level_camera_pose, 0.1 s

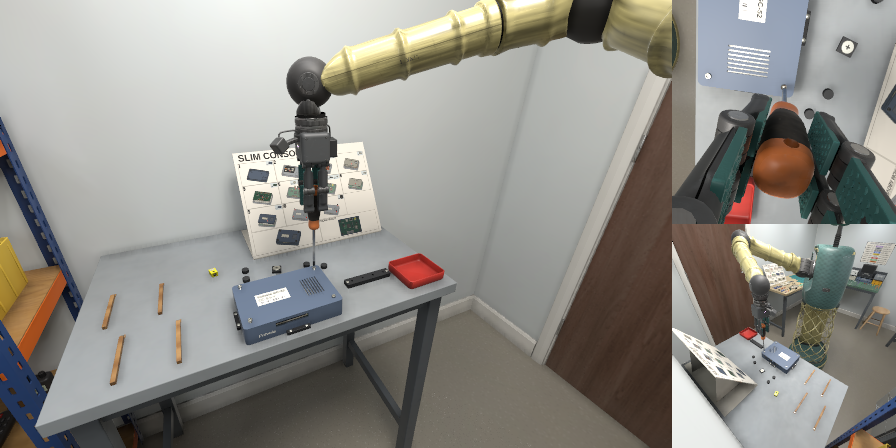R -47 249 624, 0 100 1, -30 -1 96, 31. Base. Camera 472, 0 44 90, 100 -1 0
R488562406500600501470499596031 B500500500

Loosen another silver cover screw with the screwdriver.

R488562406500600500515500599022
